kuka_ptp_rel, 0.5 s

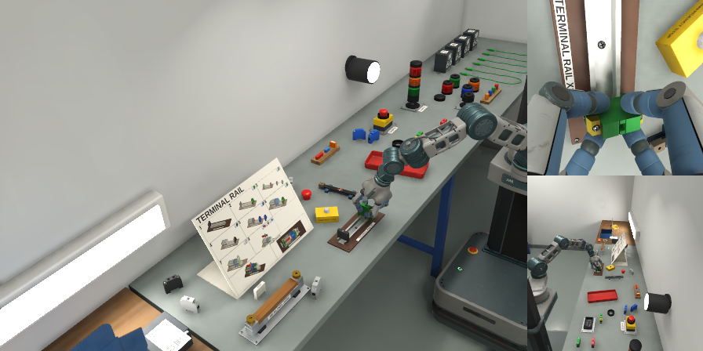R joints -15 54 53 68 23 43 78, 584 -379 852, 0 -36 -93, -70 -66 26, 23, tips 0 -21 156, 21 0 156, 0 21 156, -21 0 156. Torso joints 569. Base. Camera 1855 360 2015, -59 -58 -56, -65 75 -9

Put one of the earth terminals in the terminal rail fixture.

PTP_REL {A1 -1.41, A2 7.14, A3 -3.91, A4 5.76, A5 -13.36, A6 -5.12, A7 -5.33}
GRIP(80.8)
SET_thumb({thumb_x 0.0, thumb_y -27.0, thumb_z 1.5})
SET_index({index_x 27.3, index_y 0.0, index_z 1.6})
SET_middle({middle_x 0.0, middle_y 27.3, middle_z 1.7})
SET_ring({ring_x -27.4, ring_y 0.0, ring_z 1.7})
